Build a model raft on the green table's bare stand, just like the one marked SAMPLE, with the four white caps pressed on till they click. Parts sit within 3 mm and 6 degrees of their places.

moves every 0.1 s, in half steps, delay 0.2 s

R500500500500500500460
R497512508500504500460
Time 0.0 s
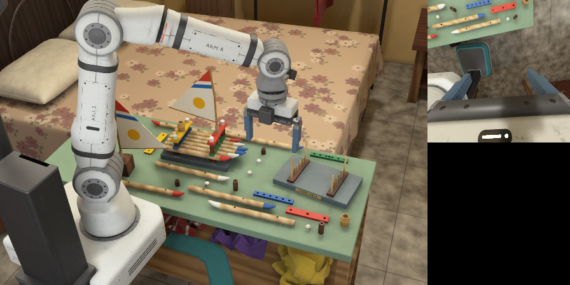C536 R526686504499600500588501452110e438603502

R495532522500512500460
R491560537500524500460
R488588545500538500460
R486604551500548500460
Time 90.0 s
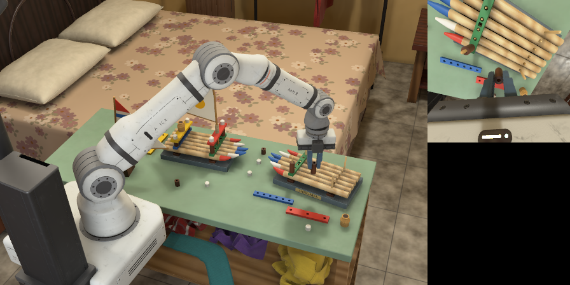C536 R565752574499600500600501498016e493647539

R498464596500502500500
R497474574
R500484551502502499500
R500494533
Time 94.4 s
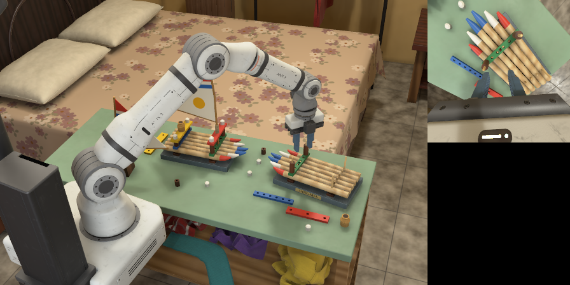C536 R556748574500600500589500545035e486637537

R420582460498436501500
R442588476498446501500
R466580485500460500500
R482560491500474500500
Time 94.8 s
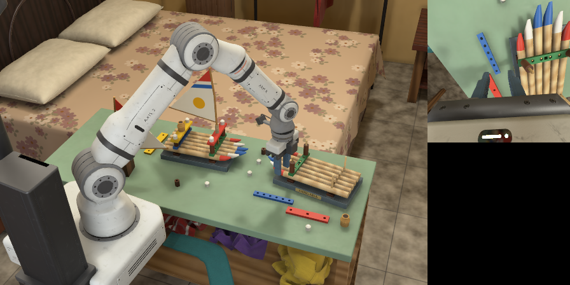C536 R536765563500600500553500585035e484634536

R494540496500486500500
R498524501500492500500
R500516500
R500506500500498500500
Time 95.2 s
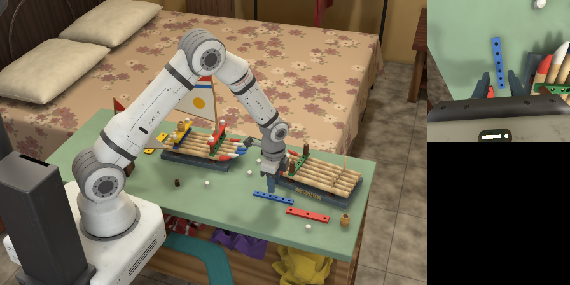C536 R534774562500600500541500591035e488639538

hold
hold
R500500500
R500502500
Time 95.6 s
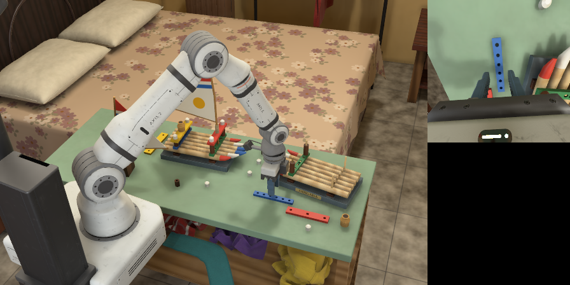C536 R534776562500600500539500592035e488640538

R500516500
R501530502499500503500
R499536503
R498532501500500500500
R499524498
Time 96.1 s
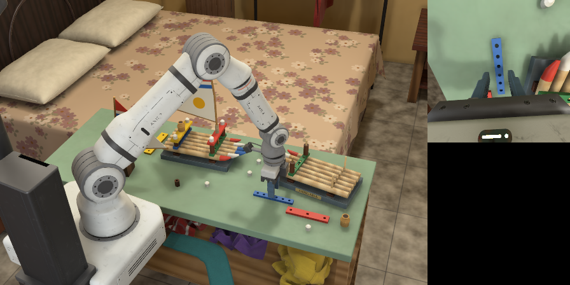C536 R534780562499600499539501592035e491644540

R502514499
R500506500
hold
hold
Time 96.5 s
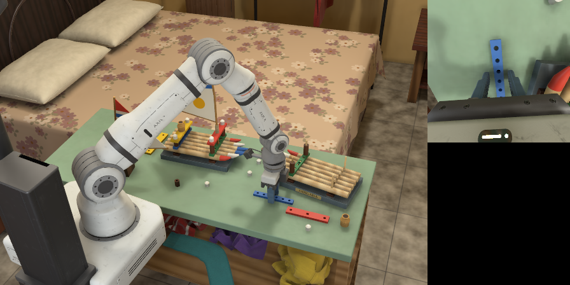C536 R534785562499600499539501592035e492646541

R500500500500500500465
hold
hold
hold
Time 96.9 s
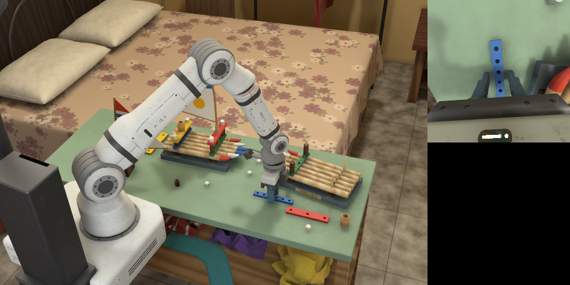C536 R534785562499600499539501592029e492646541

hold
hold
hold
hold
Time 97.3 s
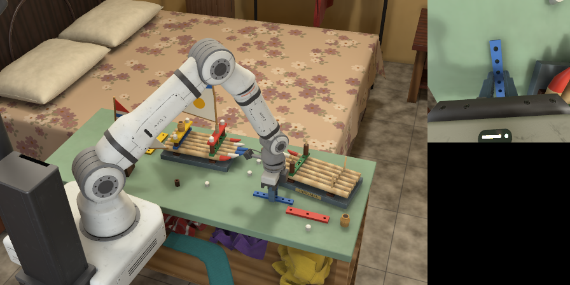C536 R534785562499600499539501592017e492646541

R502470499500508500500
R505438497500518500500
R519408493500540500500
R537394489500562500500
R559400484500572500500
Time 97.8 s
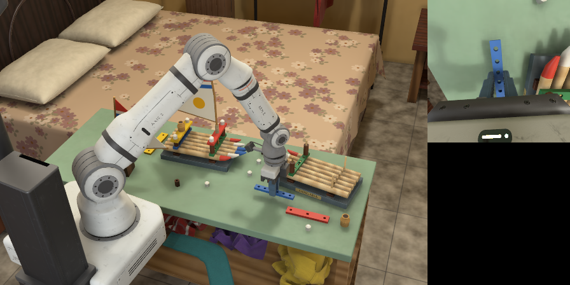C536 R537770561500600500559501581017e488639537

R570414480500576500500
R579430481500578500500
R585444484500578500500
R593462496500578500500
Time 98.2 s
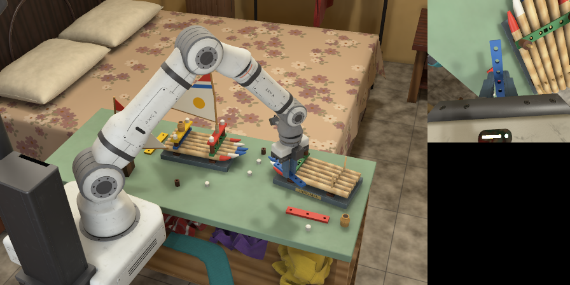C536 R550754558500600500590501543017e486634531

R600476511500580500500
R600498530500580500500
R596518545500576500500
R582528548499562498500
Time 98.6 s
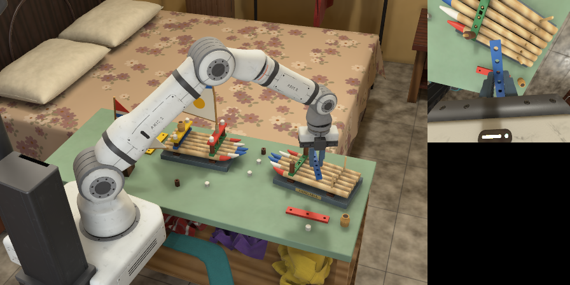C536 R574749561499600499597501477017e495645531

R566528542501546497500
R545524530501528497500
R526520517502516499500
R513514509502510499500
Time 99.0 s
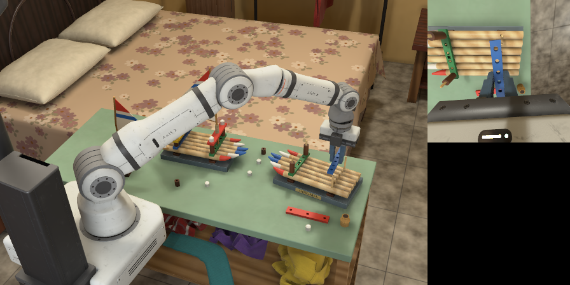C536 R586755569499600499586501449017e505665537

R506508504
R500504500500502500500
R500502500
hold
